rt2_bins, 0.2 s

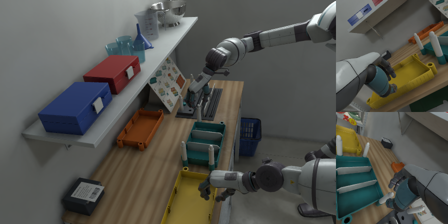R 756 -176 148, 2 -1 -100, 94 34 2, 35, tips 21 29 153, 34 85 155, 9 85 154. L 774 357 89, 32 -11 -94, -89 32 -34, 20, tips 21 -38 153, 34 -78 155, 9 -79 155. Base. Camera 870 963 883, 4 -83 -55, -99 3 -12

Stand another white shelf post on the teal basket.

0 132 122 144 129 129 124 182 128 129 128 128 128 128 128 128 128 128 128 128 128 128 128 212 128 128 128 128 128 128 128 128 128 128 128 128
